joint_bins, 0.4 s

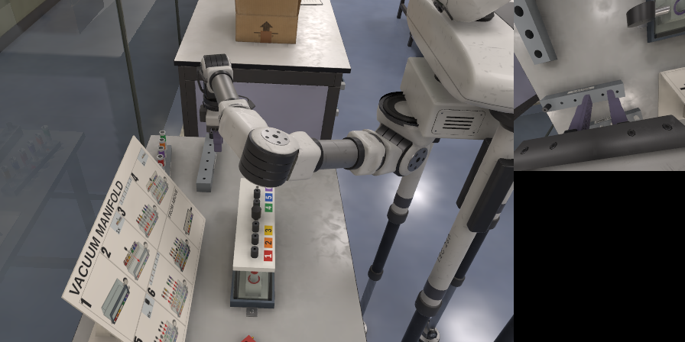R joints -37 105 86 111 74 89 105, 668 -160 129, -1 0 -100, 0 100 0, 28. Torso joints 577. Base. Camera 559 793 827, 0 -77 -64, -100 -3 3

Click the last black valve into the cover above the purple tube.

179 122 144 87 136 124 120 65 128 128 128 128
